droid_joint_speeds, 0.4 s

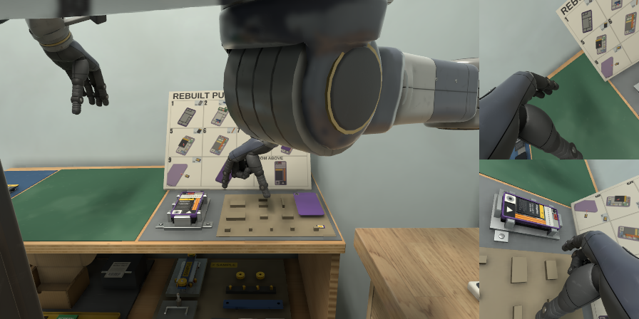R joints 50 83 -98 89 100 -48 -28, 518 -140 56, 0 0 -100, 49 87 0, 72, tips 15 -12 123, 15 106 123, 6 44 74, -10 40 66, -21 39 60. L joints 52 99 -64 107 75 -91 53, 490 190 271, 0 0 -100, -100 0 0, 96, tips 15 12 123, 21 -106 124, 4 -106 125, -13 -107 122, -28 -104 102. Torso joints 581. Base. Camera -192 -174 362, 95 6 -31, 5 -100 -3

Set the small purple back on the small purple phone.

[0.04, -0.15, 0.20, -0.39, 0.37, -0.47, -0.79, 0.49, 0.000, 0.036, 0.003, 0.000, -0.048, -0.010, 0.000, 0.000, 0.000, 0.000, 0.000, 0.000, 0.000, 0.000, 0.000, 0.00, 0.00, 0.00, 0.00, 0.00, 0.00, 0.00, 0.00, 0.000, 0.000, 0.000, 0.000, 0.000, 0.000, 0.000, 0.000, 0.000, 0.000, 0.000, 0.000, 0.000, 0.000, 0.000, 0.000, 0.000, 0.000, 0.000]
